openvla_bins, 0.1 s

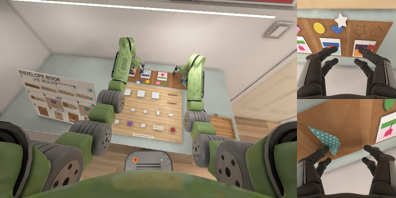R 244 -176 858, -2 5 100, -89 -46 0, 86, tips 19 -51 146, 18 51 146, -18 51 146, -18 -51 147. L -85 -213 843, 11 24 96, -98 -11 14, 51, tips 19 37 147, 18 -30 147, -18 -30 147, -18 30 147. Base. Head 0 60. Camera 691, 0 -50 -87

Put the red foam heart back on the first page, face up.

128 128 128 128 128 128 179 128 128 128 128 128 128 128 128 128 128 128 128 125 127 129 128 126 124 86 128 129 128 128 129 128 128 131 127 128 125 127 128 128 128 128 128
